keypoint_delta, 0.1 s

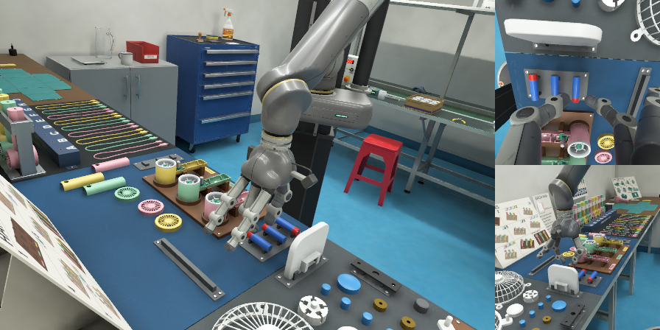R 86 426 645, 0 100 0, -71 0 -71, 27, tips 0 -26 176, 30 122 159, 0 24 178, -30 125 157. Base. Camera 502, 5 42 91, 99 -12 0

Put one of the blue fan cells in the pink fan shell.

R500507502503501501496500496t500499500i500504496m500501500r500500500 B500500500
